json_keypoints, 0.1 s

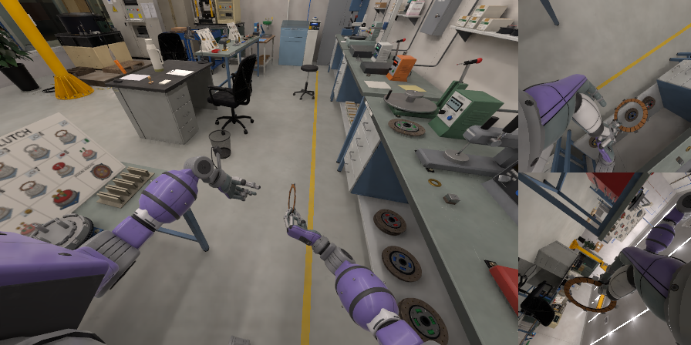R 478 -19 851, 95 32 3, -33 94 7, 0, tips 15 40 124, 22 52 126, 7 52 125, -10 43 56. L 477 133 938, 18 -95 -26, -20 -30 93, 28, tips 15 -16 124, 16 -74 126, 6 -43 74, -10 -40 66. Base. Head 14 45. Camera 84 19 1437, 69 17 -70, 24 -97 0
{"right": {"points": [364.0, -58.3, 846.6, 480.8, -28.9, 850.0, 474.3, -10.0, 851.3], "thumb": [15.0, 39.7, 123.6], "index": [22.3, 51.8, 126.1], "middle": [6.8, 52.0, 125.0], "ring": [-10.3, 42.9, 55.8]}, "left": {"points": [456.2, 247.1, 969.7, 472.6, 126.2, 960.4, 482.0, 140.4, 915.6], "thumb": [15.4, -15.8, 124.4], "index": [15.5, -73.9, 125.5], "middle": [6.0, -43.4, 74.1], "ring": [-10.1, -40.5, 66.2]}, "base": [0.0, 0.0, 0.000], "head": [0.240, 0.779]}

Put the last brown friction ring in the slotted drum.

{"right": {"points": [364.1, -58.2, 847.0, 480.8, -28.8, 850.5, 474.3, -9.9, 851.8], "thumb": [20.2, 71.4, 106.8], "index": [19.1, 33.4, 117.7], "middle": [5.1, 37.8, 116.9], "ring": [-10.2, 42.5, 55.8]}, "left": {"points": [457.7, 270.0, 992.2, 461.2, 150.7, 968.1, 474.0, 166.0, 930.9], "thumb": [15.4, -19.8, 124.4], "index": [15.5, -65.9, 124.5], "middle": [6.0, -43.5, 73.1], "ring": [-10.1, -40.5, 65.2]}}
